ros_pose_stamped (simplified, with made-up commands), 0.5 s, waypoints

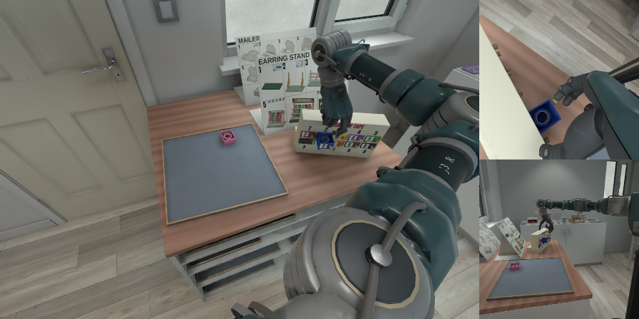R 231 -668 1004, 22 -30 -93, -87 38 -32, 65, tips 15 7 124, 24 87 125, 6 87 125, -10 40 66, -21 39 60. Base. Head -50 48. Camera 102 -67 1420, 43 -51 -74, -77 -64 0
pose: {position: {x: 0.2308, y: -0.6681, z: 1.0039}, orientation: {x: -0.524, y: 0.831, z: -0.188, w: 0.011}}
gripper: {position: 0.0648}
thumb: {thumb_x: 0.0146, thumb_y: 0.0071, thumb_z: 0.1242}
index: {index_x: 0.0241, index_y: 0.0867, index_z: 0.1255}
middle: {middle_x: 0.0060, middle_y: 0.0871, middle_z: 0.1253}
ring: {ring_x: -0.0098, ring_y: 0.0400, ring_z: 0.0660}
little: {little_x: -0.0210, little_y: 0.0388, little_z: 0.0599}
base: {forward: 0.0000, left: 0.0000, turn_left: 0.000}
head: {pan: -0.872, tilt: 0.833}

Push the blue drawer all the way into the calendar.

pose: {position: {x: 0.2387, y: -0.6766, z: 0.9896}, orientation: {x: -0.365, y: 0.904, z: -0.215, w: 0.054}}
gripper: {position: 0.0653}
thumb: {thumb_x: 0.0147, thumb_y: 0.0068, thumb_z: 0.1242}
index: {index_x: 0.0240, index_y: 0.0869, index_z: 0.1255}
middle: {middle_x: 0.0060, middle_y: 0.0873, middle_z: 0.1254}
ring: {ring_x: -0.0098, ring_y: 0.0401, ring_z: 0.0661}
little: {little_x: -0.0208, little_y: 0.0387, little_z: 0.0599}
base: {forward: 0.0001, left: -0.0001, turn_left: 0.000}
